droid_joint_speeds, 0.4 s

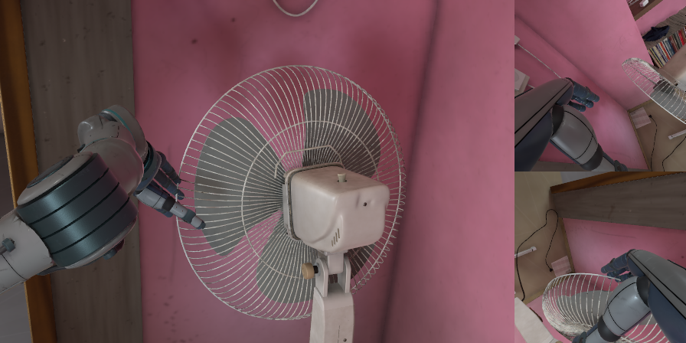R joints 129 19 64 113 -81 -50 -6, 492 87 1015, 70 -19 -69, -13 91 -39, 93, tips 15 -10 122, 21 103 119, 4 106 123, -12 107 119, -28 103 98. L joints 150 54 78 85 -38 -127 83, 486 290 1334, 0 0 -100, -98 -19 0, 93, tips 15 10 122, 21 -103 119, 4 -105 123, -13 -106 119, -28 -102 98. Torso joints 785. Camera 221 -960 1784, 29 79 -54, 95 -32 4

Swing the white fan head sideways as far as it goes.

[0.01, 0.58, 0.09, 0.18, 0.51, -0.16, -0.85, 0.00, 0.000, 0.000, 0.000, 0.000, 0.000, 0.000, 0.000, 0.000, 0.000, 0.001, -0.003, 0.001, 0.000, 0.000, 0.000, 0.00, -0.01, 0.00, -0.02, 0.00, -0.01, -0.01, 0.00, 0.000, 0.000, 0.000, 0.000, 0.000, 0.000, 0.000, 0.000, 0.000, 0.000, 0.000, 0.000, 0.000, 0.000, 0.000, -0.004]
